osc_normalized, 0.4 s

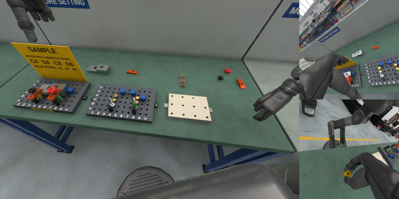R 239 -583 51, 0 0 -100, -33 94 0, 11, tips 14 33 124, 25 58 126, 6 60 125, -10 41 57, -22 41 51. L 428 164 430, 0 0 -100, -100 0 0, 96, tips 15 12 123, 21 -106 124, 4 -106 125, -13 -107 122, -28 -104 102. Base. Head -12 51. Camera 71 -19 543, 60 -13 -79, -21 -98 0

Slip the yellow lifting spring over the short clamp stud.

[0.162, 0.496, 0.225, -0.007, -0.003, -0.058, 1.00, 0.008, 0.016, -0.006, 0.002, -0.008, -0.005, 0.000, 0.000, 0.000, 0.000, 0.011, -0.003, 0.000, 0.000, 0.000, -0.003, 0.002, 0.001, 0.000, 0.000, 0.000, -1.00, 0.000, 0.000, 0.000, 0.000, 0.000, 0.000, 0.000, 0.000, 0.000, 0.000, 0.000, 0.000, 0.000, 0.000, 0.000, 0.000, 0.000, 0.000, 0.000, 0.000]
